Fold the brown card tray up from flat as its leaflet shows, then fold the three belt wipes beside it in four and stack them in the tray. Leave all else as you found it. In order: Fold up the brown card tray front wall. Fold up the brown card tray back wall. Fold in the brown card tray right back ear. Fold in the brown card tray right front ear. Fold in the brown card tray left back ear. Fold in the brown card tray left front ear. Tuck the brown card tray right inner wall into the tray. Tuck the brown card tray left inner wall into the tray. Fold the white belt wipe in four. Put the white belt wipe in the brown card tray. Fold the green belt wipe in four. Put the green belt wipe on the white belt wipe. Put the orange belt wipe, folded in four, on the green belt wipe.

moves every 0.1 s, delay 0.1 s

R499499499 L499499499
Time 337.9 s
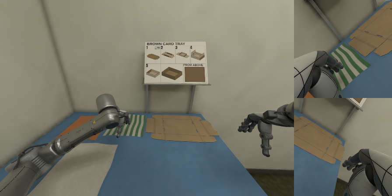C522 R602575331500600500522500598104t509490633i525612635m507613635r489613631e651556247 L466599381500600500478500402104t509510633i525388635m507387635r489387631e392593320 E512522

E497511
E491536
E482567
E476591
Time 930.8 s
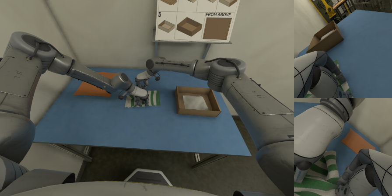C550 R491639391498600500400498508000t516537634i521550634m505548634r489552631e571560329 L493647361503600500400503499012t515469635i516428636m506453580r489456571e406543334 E505550

Rt502521492 Li500502500
Rt502521492
Rt502521492 Lt500499500
Rt502521492 Li500503499
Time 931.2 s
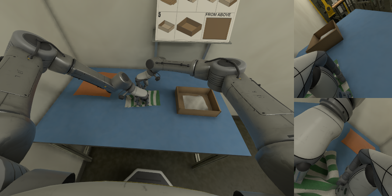C550 R491639391498600500400498508000t516537634i521550634m505548634r489552631e571560329 L493647361502600500400502499012t515469634i516429636m506453580r489456571e406542335 E505550

Rt502522492
Rt502522492 L498502499
Rt502521492 L497502499
Rt502521492 L496502499i500504499
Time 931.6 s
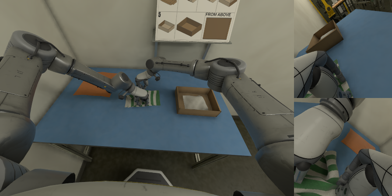C550 R491639391498600500400498508000t516537634i521550634m505548634r489552631e571560329 L492647361502600500400502499012t515468634i516428636m506453580r489456571e406542335 E505550

Rt502521492 L496502499i500505499
Rt502522492 L496502499i500506499
Rt502521492 L496502499500500502500
Rt502521492 L496502499t500500501i501507499
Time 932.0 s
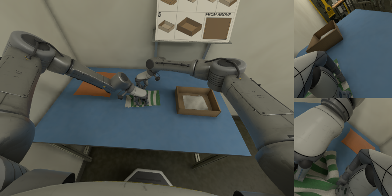C550 R491639391498600500400498508000t516537634i521550634m505548634r489552631e571560329 L491647361502600500400502499012t515468634i516427636m506453580r489456571e405542334 E505550

Rt502521492 L496502499i501508499
Rt502521492 L495502499500500502500i501509498
Rt502521492 L496502499i500504499
Rt502521492 Lt499505500i499499500
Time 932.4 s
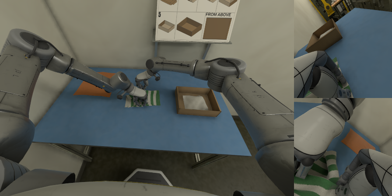C550 R491639391498600500400498508000t516537634i521550634m505548634r489552631e571560329 L490647361500600500400500499003t516464634i517435634m506453580r489456571e406541334 E505550

Rt502521492 Li499496501
Rt502521492 Lt499507501
Rt502521492 Lt499506501i499495501
Rt502521492 Lt499505501i499495501
Rt502521492 Lt499505501i499494501
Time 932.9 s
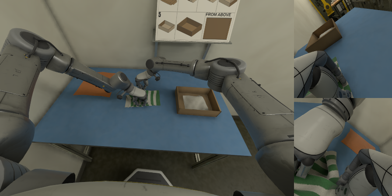C550 R491639391498600500400498508000t516537634i521550634m505548634r489552631e571560329 L490647361500600500400500499009t516468634i517433635m506453580r489456571e406541334 E505550

Rt502521492 Lt499505501
Rt502521492 Li499493501
Rt502521492 Lt499506501i499492501
Rt502521492 L500499499t498510501i499488502
Rt502521492 L500497499t498514500i499484501
Rt502521492 L501495499t497515499i499483500
Rt502521492 L501492498t499504499i499489499
